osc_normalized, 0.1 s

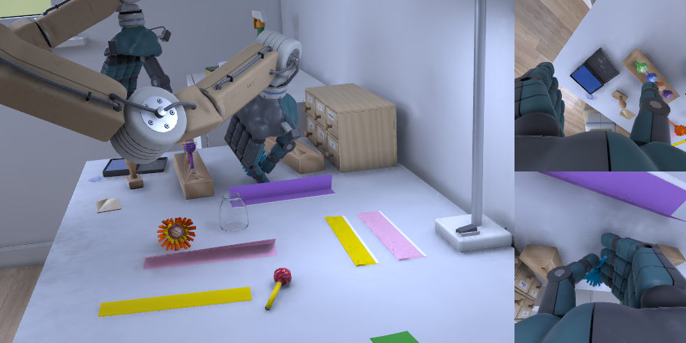R 677 -349 45, 18 37 -91, -89 46 1, 2, tips 0 -16 180, 43 12 183, 14 12 183, -14 12 183, -43 12 183. L 678 -5 161, 0 0 -100, 0 -100 0, 156, tips 0 97 180, 43 -93 183, 14 -93 183, -14 -93 183, -43 -93 183. Camera -381 -1169 428, 75 59 -29, 60 -80 -8

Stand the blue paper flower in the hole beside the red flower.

[0.000, 0.000, 0.000, 0.000, 0.000, 0.000, 0.91, 0.000, 0.000, 0.000, 0.000, 0.014, 0.001, 0.000, 0.014, 0.001, 0.000, 0.013, 0.001, 0.000, 0.014, 0.001, 0.000, 0.000, 0.000, 0.000, 0.000, 0.000, -1.00, 0.000, 0.000, 0.000, 0.000, 0.000, 0.000, 0.000, 0.000, 0.000, 0.000, 0.000, 0.000, 0.000, 0.000, 0.000]
